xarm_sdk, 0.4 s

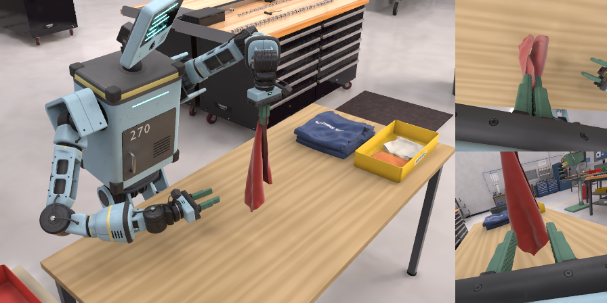R 451 -54 208, 34 94 7, 94 -34 -2, 44. L 508 152 427, 0 -1 -100, -19 -98 1, 2. Base. Camera 1349 -973 1138, -57 64 -51, 75 66 -2
right.set_servo_cartesian([451.5, -54.1, 208.2, -13.4, -86.0, -96.2])
right.set_gripper_position(341)
left.set_servo_cartesian([508.1, 151.7, 427.3, 179.6, 0.1, -10.8])
left.set_gripper_position(15)
base.move(0.0, 0.0, 0.0)

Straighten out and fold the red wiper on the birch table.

right.set_servo_cartesian([454.4, -51.9, 208.7, -13.8, -86.0, -96.4])
left.set_servo_cartesian([508.4, 152.9, 427.7, 180.6, -0.4, -24.5])
left.set_gripper_position(0)
base.move(-0.1, 0.1, 0.0)
